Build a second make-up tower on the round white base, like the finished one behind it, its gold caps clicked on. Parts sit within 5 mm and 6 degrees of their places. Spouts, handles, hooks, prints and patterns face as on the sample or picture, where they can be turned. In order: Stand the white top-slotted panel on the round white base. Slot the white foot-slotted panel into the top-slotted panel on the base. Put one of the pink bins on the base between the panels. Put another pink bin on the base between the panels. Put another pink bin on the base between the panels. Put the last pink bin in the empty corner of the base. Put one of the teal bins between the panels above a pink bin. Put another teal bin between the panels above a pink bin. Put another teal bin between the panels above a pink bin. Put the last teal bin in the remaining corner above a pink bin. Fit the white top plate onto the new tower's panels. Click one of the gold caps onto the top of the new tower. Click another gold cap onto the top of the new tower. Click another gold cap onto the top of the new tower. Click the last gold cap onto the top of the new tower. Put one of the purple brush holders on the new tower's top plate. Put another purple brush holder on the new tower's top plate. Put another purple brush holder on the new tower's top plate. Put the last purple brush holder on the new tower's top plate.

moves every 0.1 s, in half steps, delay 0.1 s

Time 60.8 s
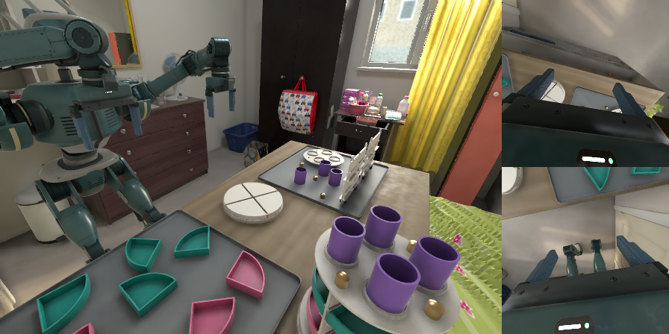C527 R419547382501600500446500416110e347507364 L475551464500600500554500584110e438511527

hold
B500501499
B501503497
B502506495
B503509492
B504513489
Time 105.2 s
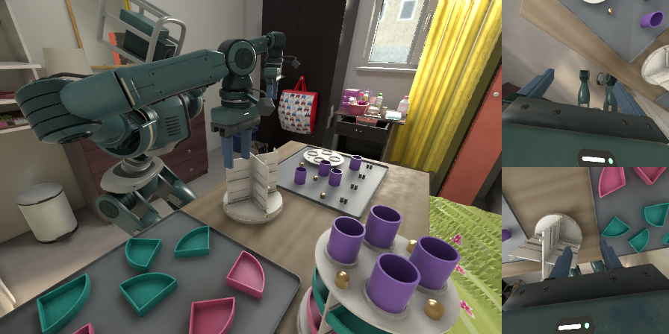C527 R494556366500600500441500419047e427521338 L524544491500600499474499404110e478501549

R475538397498524499500
R478538396497522501500e460534484
R479536397499522502500e467528489
R482534397500520500500e475526491
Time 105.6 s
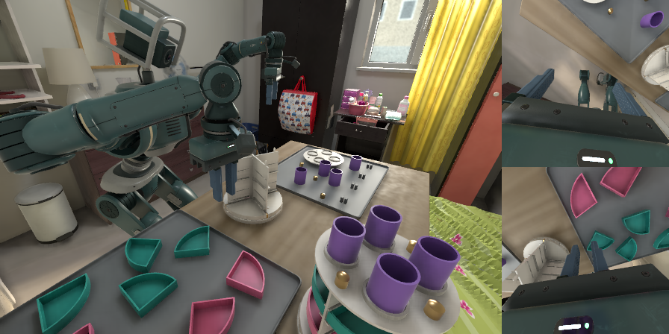C527 R489564344500600500428500430023e417531333 L524545490499600499474499404110e478501549

R479536397500520500500
R477536398498520499500
R470538401497520501500
R464540404497520501500
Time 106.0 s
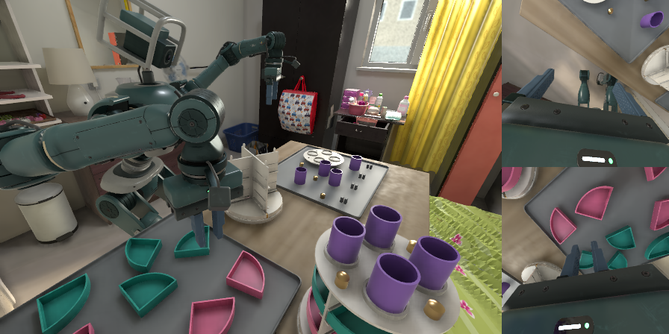C527 R484572322500600501418501442023e412537331 L524545491499600499474499404110e478501549

R460544406500520500500
R457544407500520500500
R456544409497520501500
R453544409497520501500
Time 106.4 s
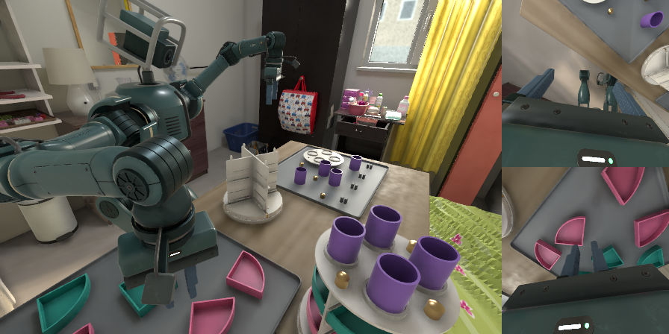C527 R476581302500600501411500455023e408542330 L524544490500600499474499404110e478501549

R452544411498518499500
R451544413500518500500
R451544417500518500500
R457538426497516501500
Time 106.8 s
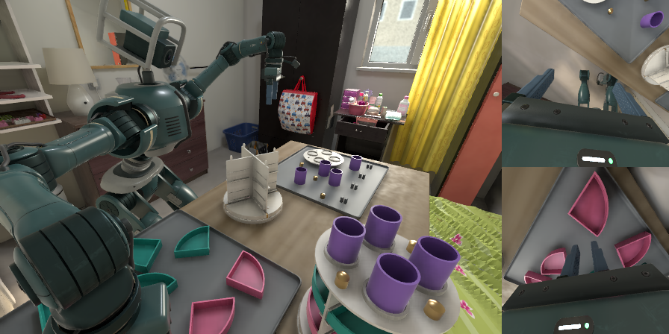C527 R465591282500600501405500468023e408544330 L524544490500600499474499404110e478501549

R466528441497512501500
R478520460498508499500
R491510480
hold
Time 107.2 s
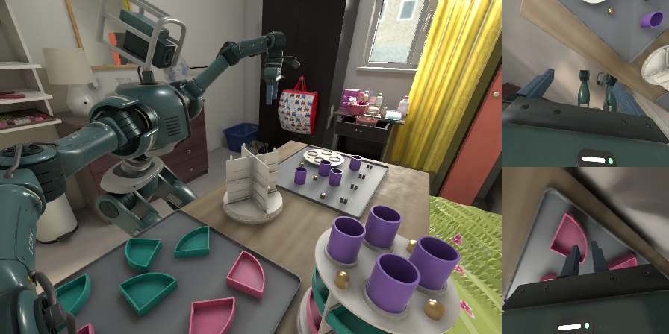C527 R458597270500600500403500477023e413544330 L524545491500600499474499404110e478501549

hold
hold
hold
hold
hold
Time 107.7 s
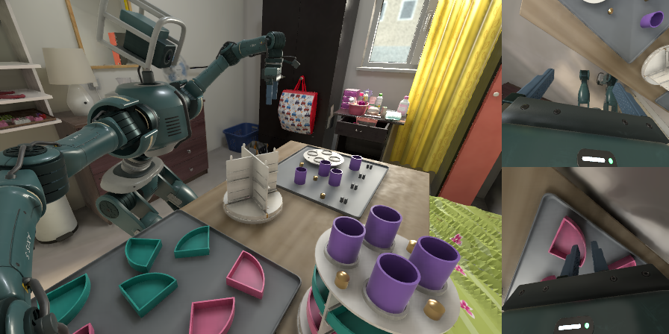C527 R458598269500600500403500477023e414544330 L524544490500600499474499404110e478501549

R500512500
R500524500
R500530500
R500526500500500500478
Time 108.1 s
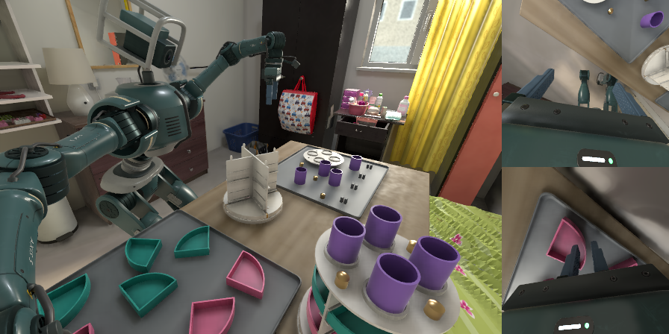C527 R458601269500600500403500477023e414544330 L524545490500600499474499404110e478501549

R500516500
hold
hold
R500500500
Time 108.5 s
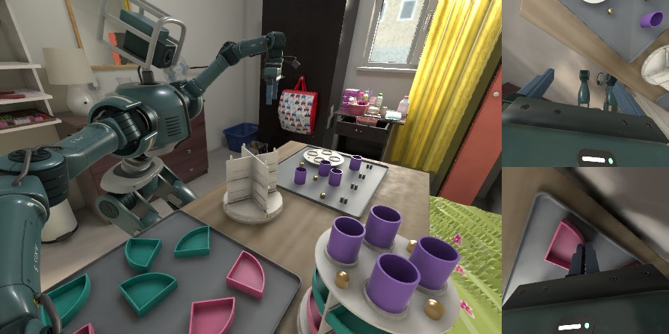C527 R458604269500600500403500477004e414545330 L524545490500600499474499404110e478501549

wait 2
R500484500
R502468501
R504466505500498500500
R509474513500496500500
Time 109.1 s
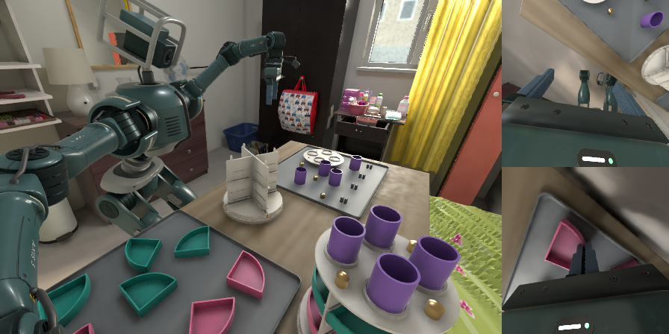C527 R458600269500600500403500477004e414544330 L524545490500600499474499404110e478501549

R520482529500490500500
R530486547500484500500
R541486566502476501500
R550484581502472501500
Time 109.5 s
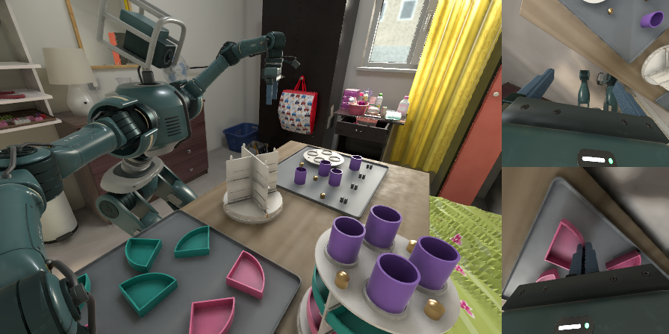C527 R462596275500600499405500470004e410544330 L524545490499600499474499404110e478501549

R555484589501470498500
R553486592501468498500
R549490595503466499500
R547496598502466501500
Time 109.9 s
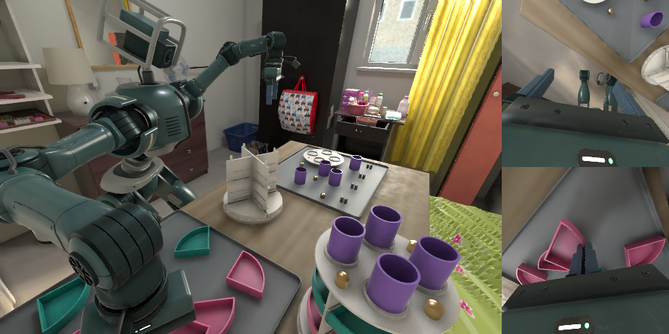C527 R473593293500600499413500450004e407545330 L524544491499600499474499404110e478501549

R539502600502468501500
R534504604501468498500
R529504604501470498500
R529504604503470499500
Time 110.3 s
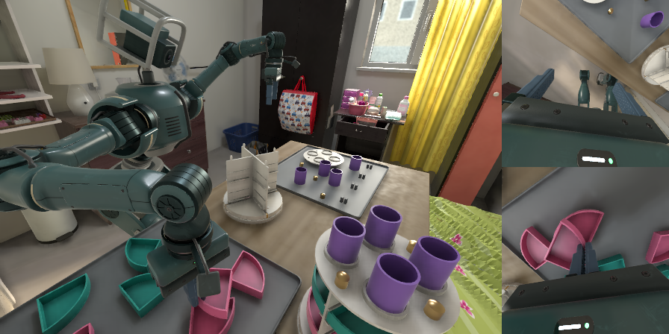C527 R481592314500600499428500431004e408545330 L524545490499600499474499404110e478501549

R528500602502472501500e524480503
R527500604502474501500
R527498604501476498500
R527500604503478499500
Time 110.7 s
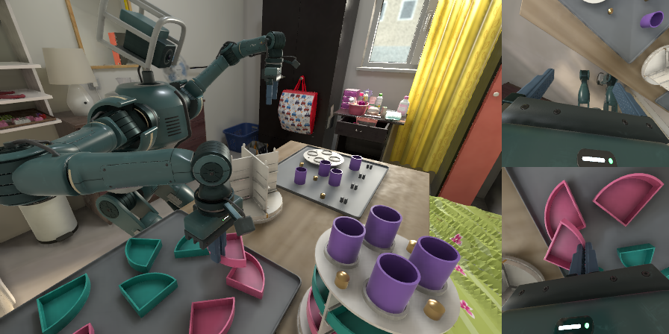C527 R487593336500600499444500417004e412542330 L524544490500600499474499404110e478501549

R527502604502478501500
R525502603500478500500
R524502598501480498500e554476515
R521502587501484498500e552472519
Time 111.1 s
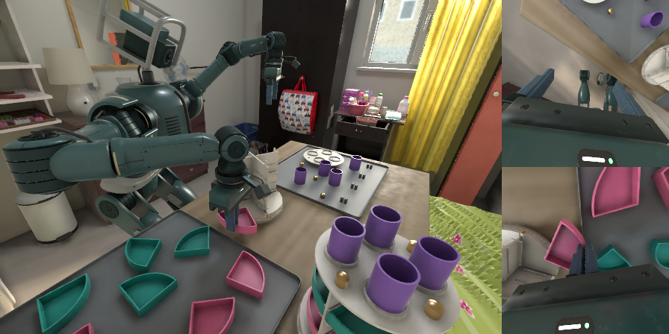C527 R493593359500600500459500409004e422538332 L524545491499600499474499404110e478501549

R516504564502488501500
R512502545500492500500
R505500522
hold
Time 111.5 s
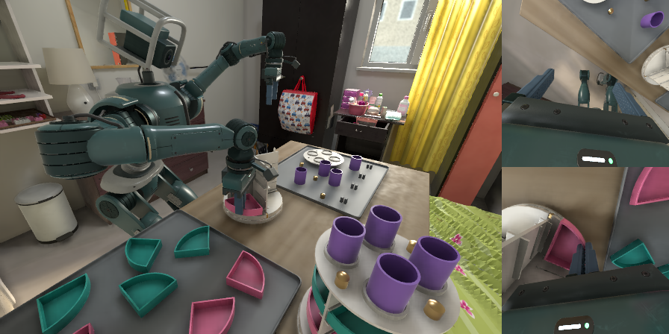C527 R496594374500600500468500405004e432534335 L524545491499600499474499404110e478501549

R500500500503500499500
hold
R501500498500500500500
hold
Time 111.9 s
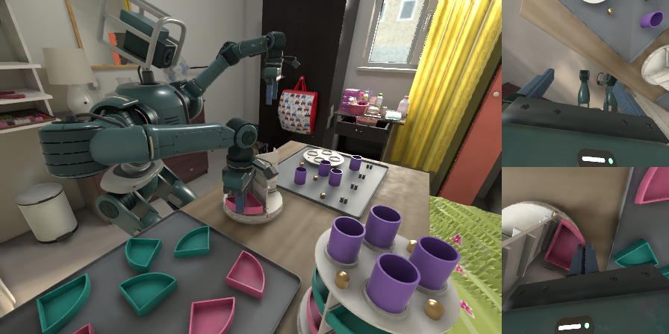C527 R496594375500600501468501405004e432534335 L524544490500600499474499404110e478501549

hold
hold
R503500511
R505502522502500501500
R507502523
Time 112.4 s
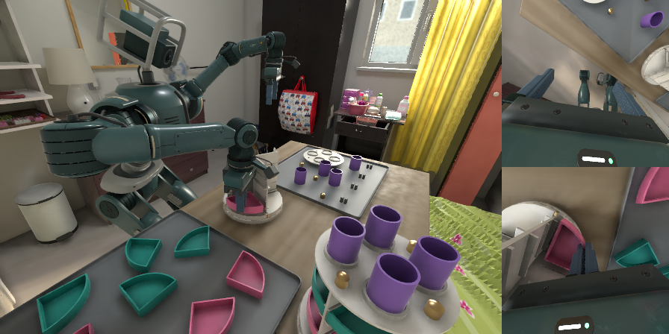C527 R497594376500600500468500405004e433533336 L524544490500600499474499404110e478501549

R505504515
R502502508
hold
R502500501
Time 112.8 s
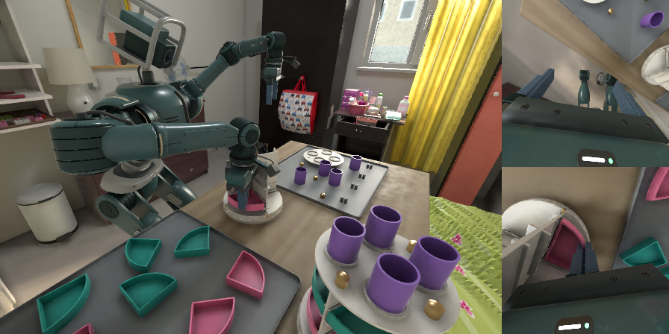C527 R498594379500600501468501405004e435533337 L524545491500600499474499404110e478501549

hold
R500500500500500500510
R500500500499500502506
hold
hold
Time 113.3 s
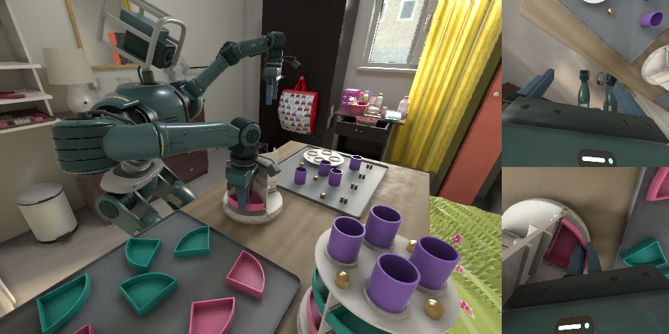C527 R498594379499600501468500405009e436533337 L524544490500600499474499404110e478501549

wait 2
R501500503506500499500
R501500506509500496500
R502500508512500496500
R502500508510500495500
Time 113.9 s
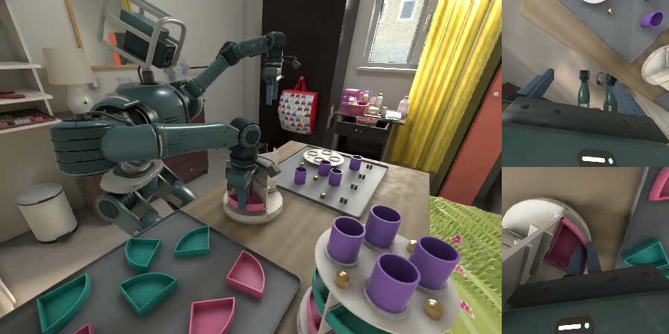C527 R498594380500600504468504405009e435533336 L524545490499600499474499404110e478501549

R500500504507500497500
hold
hold
hold
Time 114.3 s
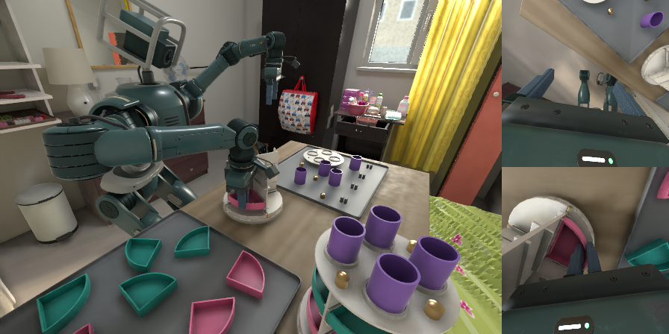C527 R498594381502600509468510406009e433535336 L524544491500600499474499404110e478501549

R499484497
R498468492500502500514
R497470486500504500500
R492484479499508502500
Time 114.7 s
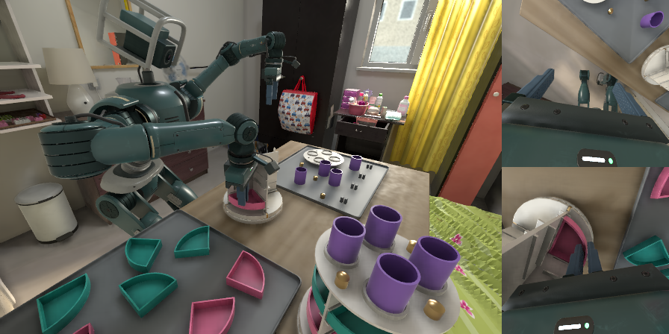C527 R498590380502600509468510406015e432534335 L524545491500600499474499404110e478501549

R486498463499516502500
R479506447499524502500
R473512431498530503500
R469514421498536503500e447520486
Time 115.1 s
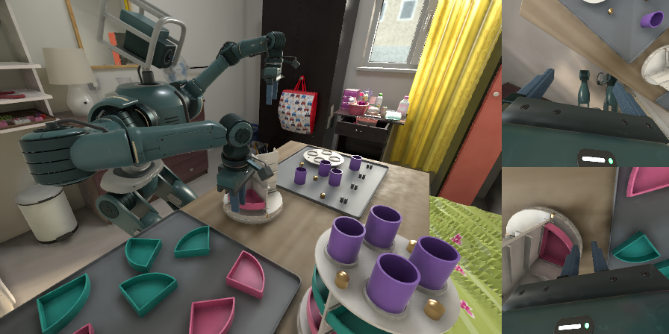C527 R494590371502600508455509411023e427536333 L524545491499600499474499404110e478501549

R467514418498538503500e442520487
R462514417498538503500
R458516417498538503500
R452514418498538503500
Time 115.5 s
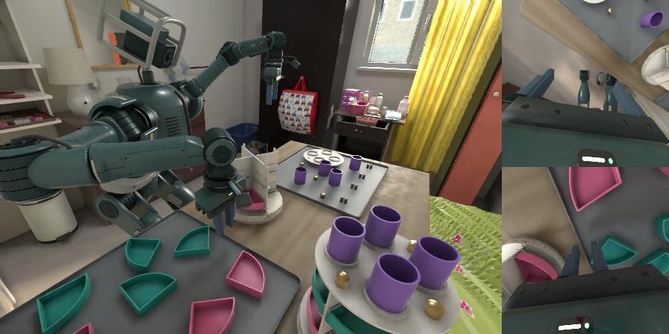C527 R487593353502600507432507427023e414541330 L524545491499600499474499404110e478501549

R441512418498538503500
R429508418496538502500
R422504421496540502500
R421502422498538503500
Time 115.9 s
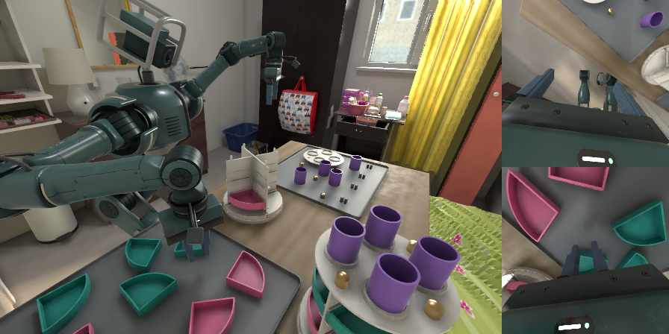C527 R473595335502600505414504450023e399550330 L524545490499600499474499404110e478501549

R423500423498538503500
R423500423498538503500e449542517
R423498423496538502500e453534518
R421500422496538502500e454508516
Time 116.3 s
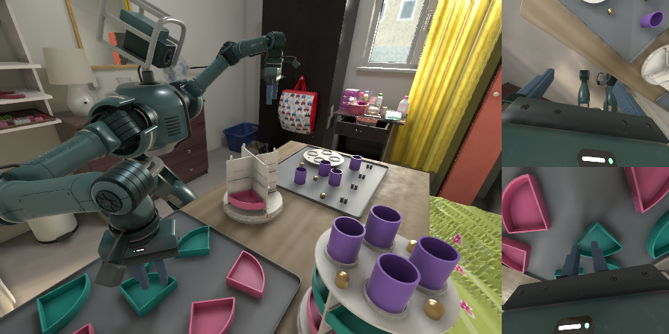C527 R456595318502600503403503476023e386558333 L524544491499600499474499404110e478501549

R419500423498538503500e452492517
R417500425496536502500e454482516
R421502429496532502500e459482517
R426504437496528502500e464480515
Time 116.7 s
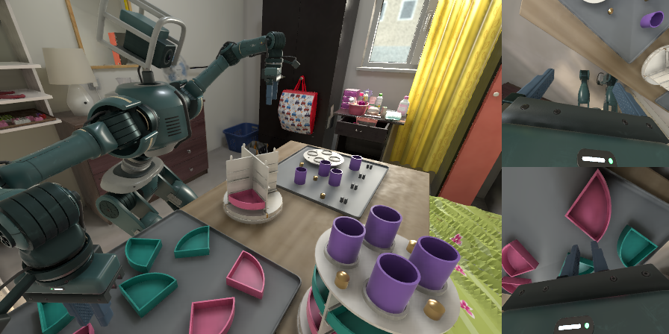C527 R439595302501600501400501504023e376558337 L524545491499600499474499404110e478501549

R443504455497520501500e474484512
R460504470499512502500
R481502486
hold
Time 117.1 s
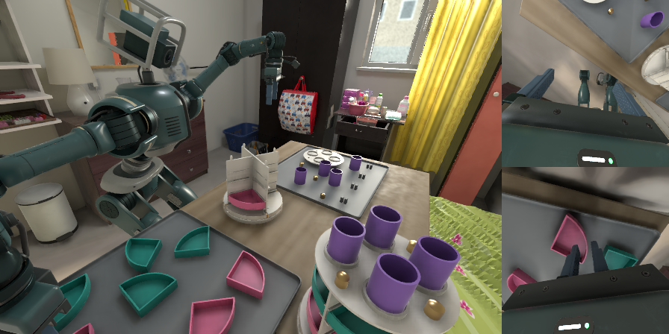C527 R428596293500600500401500517023e370555339 L524545491499600499474499404110e478501549

R500500500
hold
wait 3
R500514500
R500530500
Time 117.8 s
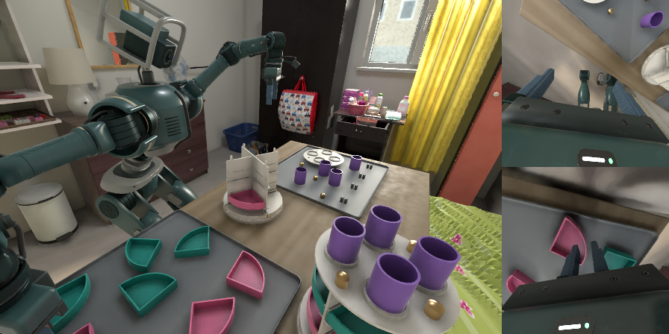C527 R428596293500600500401500516023e370555340 L524544491500600499474499404110e478501549

R499536502
R500532500499502497478
R500520500
R500510500500500500500
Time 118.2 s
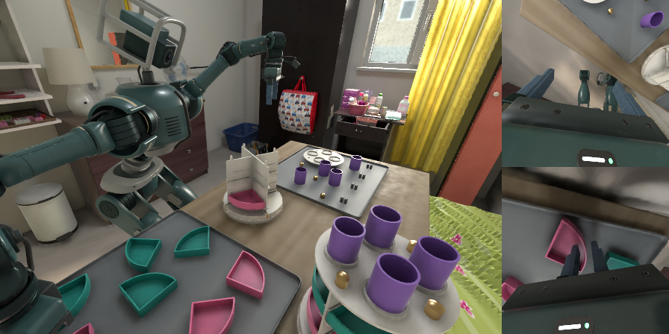C527 R428603293501600500401501517019e369556340 L524545490500600499474499404110e478501549

hold
hold
hold
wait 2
R500484500
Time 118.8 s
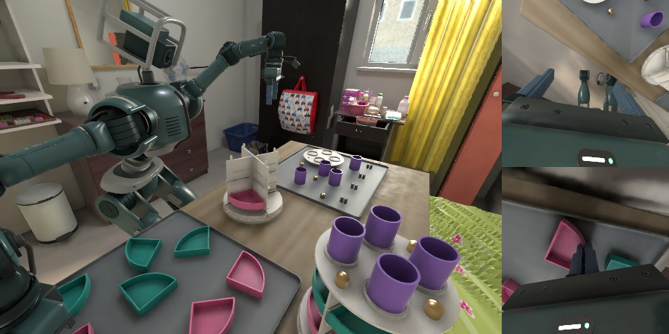C527 R428604293501600500401501517004e369556340 L524545491500600499474499404110e478501549

R502468501
R504464505500502500500e503504499
R505472510500506500500
R514480527500512500500
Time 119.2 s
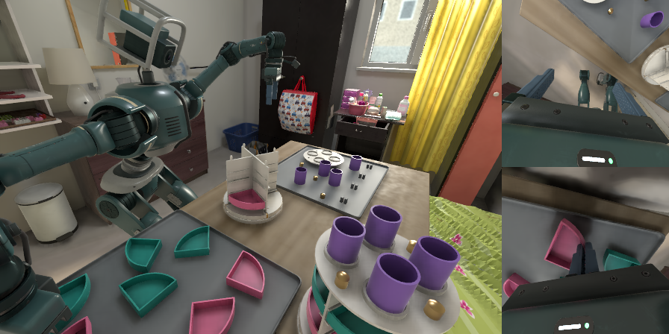C527 R428599293501600500402501518004e369555340 L524544491500600499474499404110e478501549

R523484550500518500500
R534484573500518500500e491484504
R541488589500512500500e493488503
R542494599
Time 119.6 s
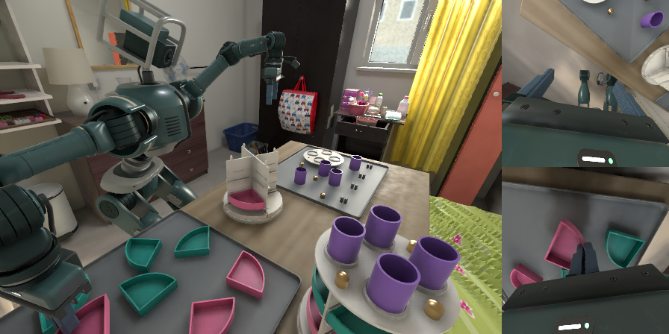C527 R433595303501600499404501528004e368554341 L524545491499600499474499403110e478501549

R540498601503496499500
R540500601
R545500601500496500500e525500487
R547502598500500500500e535500482
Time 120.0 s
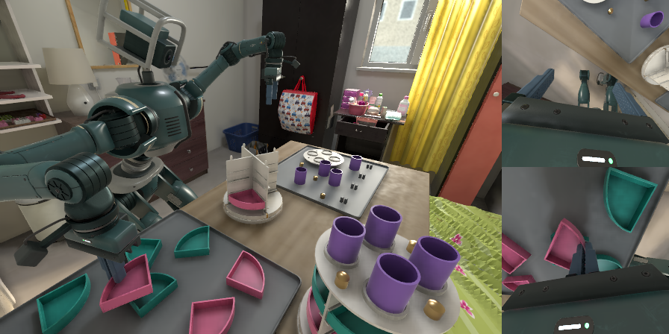C527 R441594325500600500404500528004e369553340 L524544490500600499474499404110e478501549

R547500598500504500500e547496478
R547500598502508501500
R548500596501512498500
R548500596501514498500
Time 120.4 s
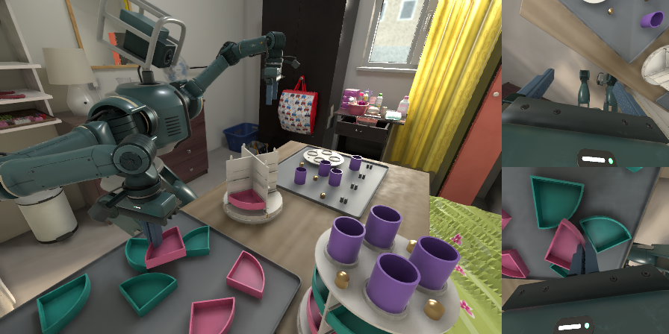C527 R451594346500600499405500531004e378552335 L524545491499600499474499404110e478501549

R546498600500514500500
R539498603502516501500
R534498604503518499500
R529496604501520498500
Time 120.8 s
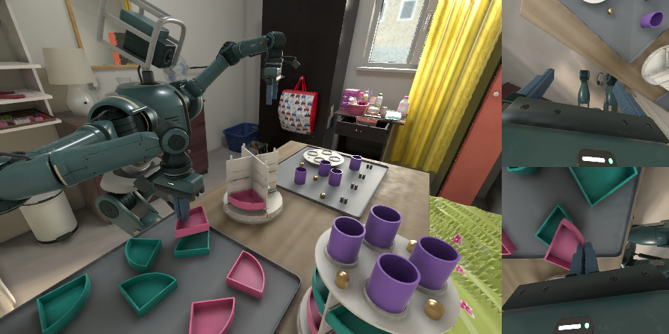C527 R461594368499600499409500541004e397549330 L524545491500600499474499404110e478501549

R526494606500520500500e616478504
R520494607500520500500e617472512
R516494607500522500500e621468526
R516494607500520500500
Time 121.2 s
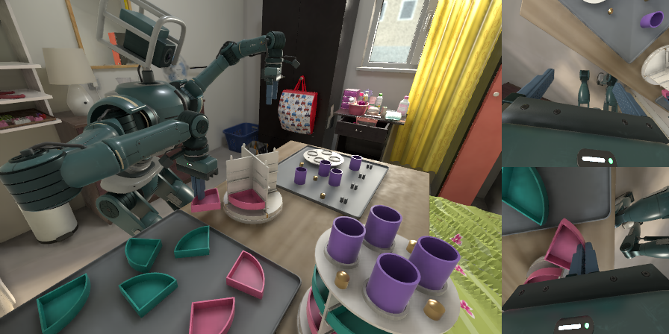C527 R466593390500600499415500553004e421545331 L524544490500600499474499404110e478500549

R519494602501516498500
R524496581503504499500
R531500555502490501500
R536504522500478500500
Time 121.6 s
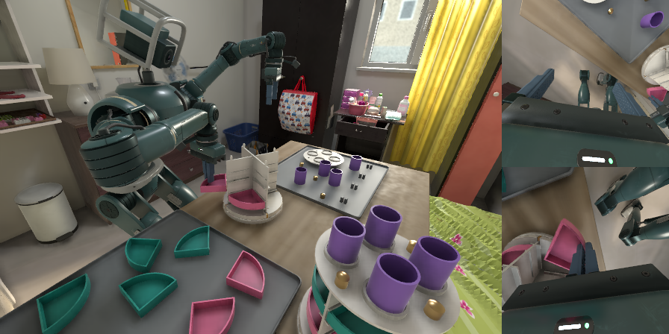C527 R470592411500600499421500561004e446539340 L524545491500600499474499404110e478501549

R536506495501470498500
R532506475501468498500
R527506468500468500500
R520504472500474500500
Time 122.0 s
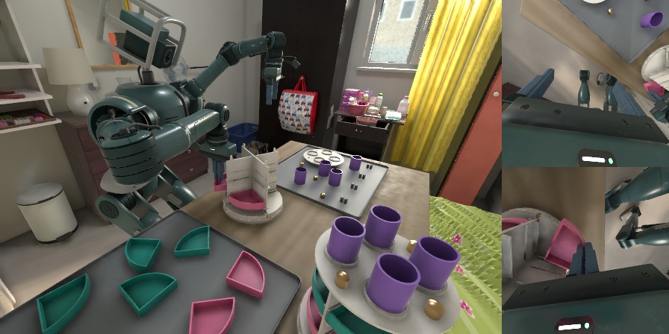C527 R477593412500600499410500544004e449541343 L524544490500600499474499404110e478501549

R513502480500482500500
R506502490
hold
hold
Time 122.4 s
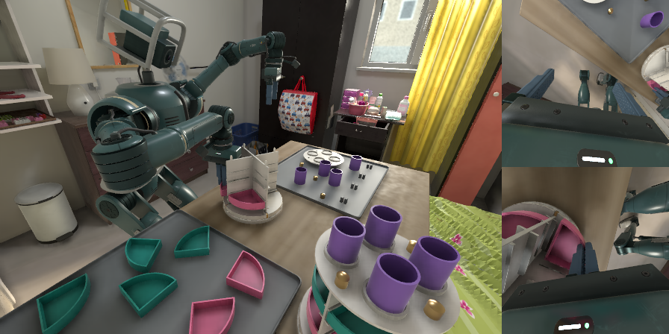C527 R480593408500600499405500531004e447542341 L524544490500600499474499404110e478501549

hold
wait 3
R511500497
R519500493501500498500
R519504493
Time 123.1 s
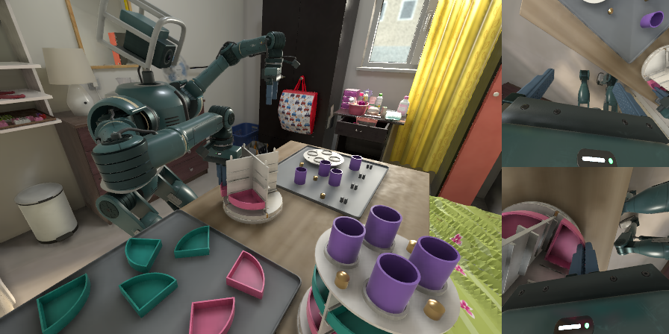C527 R481594407500600499405500532004e447542341 L524544491500600499474499404110e478501549

R515504495
R508504498
hold
hold
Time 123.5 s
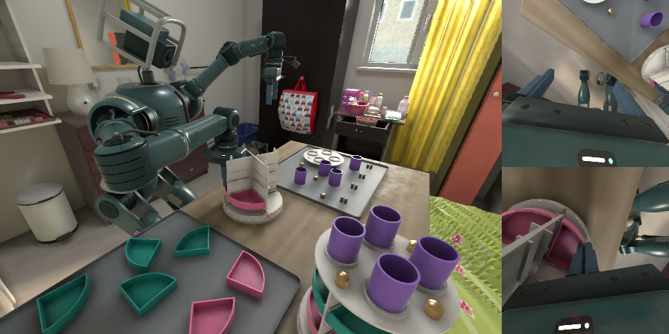C527 R485594406501600500405501532004e447543341 L524545491499600499474499404110e478501549

hold
R500500500502500501510
R500500500502500501506
hold
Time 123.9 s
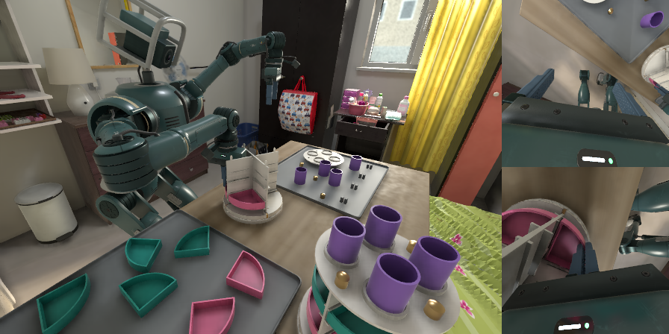C527 R485594406500600500405500532008e447543341 L524545491500600499474499404110e478501549

hold
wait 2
R504500498499500494500
R507498497495500490500e497488498
R508498498496500488500
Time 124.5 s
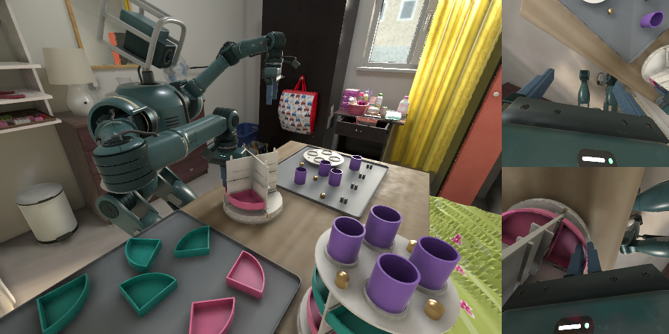C527 R485594406503600500405503532009e447543341 L524545490499600499474499404110e478501549

R508500498496500491500
R506502499497500493500
hold
hold
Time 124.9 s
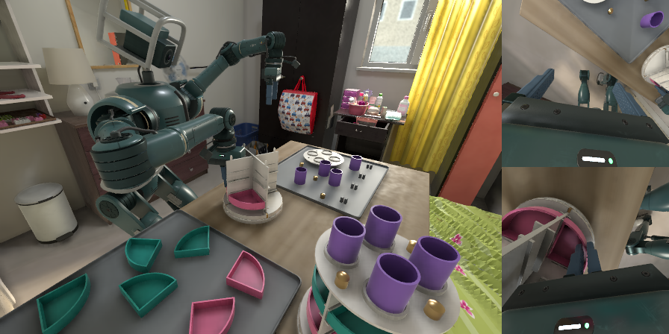C527 R486594406509600497406509531009e446541341 L524545490500600499474499404110e478501549

hold
R497480501
R492460502500500500514
R483438497502504501500
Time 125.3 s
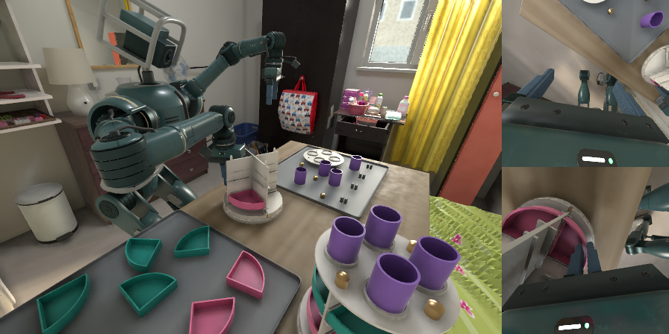C527 R486591406509600497406510531009e446541341 L524545490499600499474499404110e478501549

R474428486501508503500
R459440460501508503500
R451464436501508503500
R453488414501508503500
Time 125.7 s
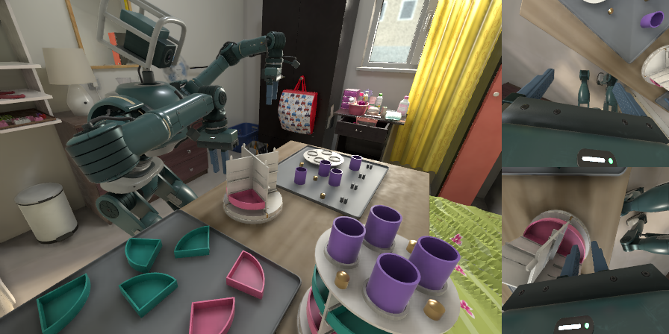C527 R479579400508600497407508536023e440537338 L524545491499600499474499404110e478501549

R463504401501508503500
R484508393502508504500
R504508392501508503500
R527506394501510503500
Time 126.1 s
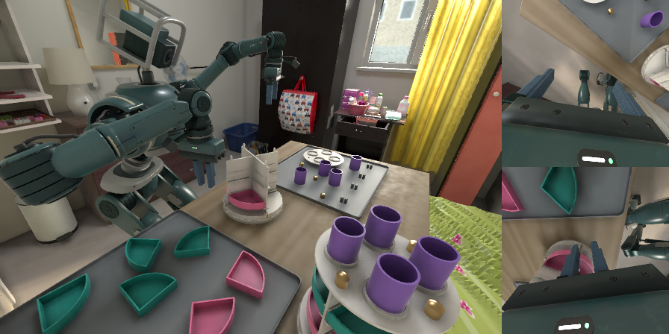C527 R473579379506600499409506542023e418543331 L524544490499600499474499404110e478501549

R538506394500510504500
R544508396500510504500
R544514396499510502500
R540518395499510502500
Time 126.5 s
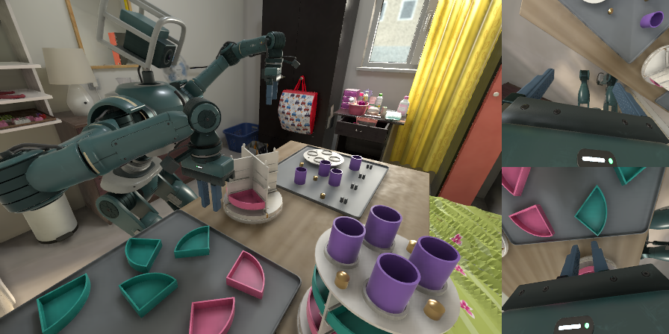C527 R481580356503600499412503548023e412545330 L524545491500600499474499404110e478501549

R534524396499508502500
R531528394499508502500e510496504
R525530396499508502500
R521532395500508500500
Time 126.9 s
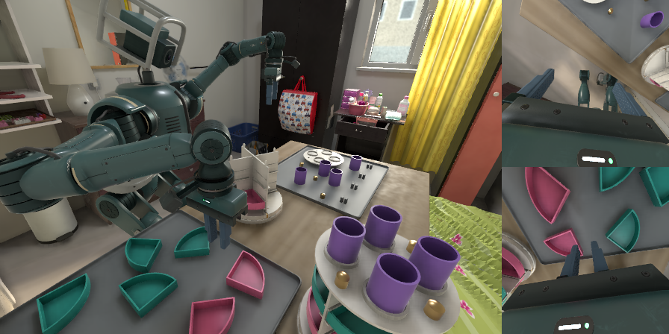C527 R487585334501600499416501554023e413546330 L524545490500600499474499404110e478501549

R518536396500506500500
R518536400498506499500
R515534408497506501500
R511528429
